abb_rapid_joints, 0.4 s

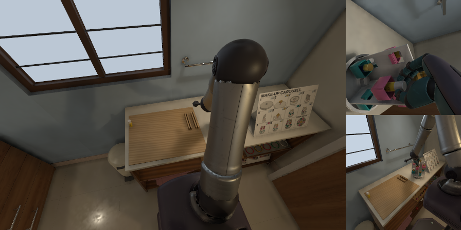R joints 14 31 -4 118 81 -37 -75, 455 -259 213, -21 -44 -87, 75 -64 14, 14, tips 16 32 124, 23 62 125, 6 62 124, -10 43 57, -22 41 52. Torso joints 794. Base. Head -11 52. Camera 16 138 853, 60 -12 -79, -20 -98 0
MoveAbsJ [13.5,31.4,-4.2,118.2,80.8,-37.1,-75.0], vmax, fine, tool0;
g_MoveTo 14.4;
Set_thumb [15.6,32.3,124.1];
Set_index [23.3,61.8,125.3];
Set_middle [6.1,61.7,124.5];
Set_ring [-9.6,42.5,57.2];
Set_little [-21.8,40.9,51.8];
Set_torso [794.1];
Set_base [0.0,0.0,0.0];
Set_head [-11.4,52.0];

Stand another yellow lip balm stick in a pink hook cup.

MoveAbsJ [13.6,31.4,-4.3,118.4,80.0,-36.8,-74.6], vmax, fine, tool0;
g_MoveTo 16.9;
Set_thumb [15.5,30.2,124.3];
Set_index [23.4,64.0,125.5];
Set_middle [6.1,63.8,124.6];
Set_ring [-9.7,42.6,57.2];
Set_little [-21.6,40.9,51.7];
Set_head [-11.2,52.0];
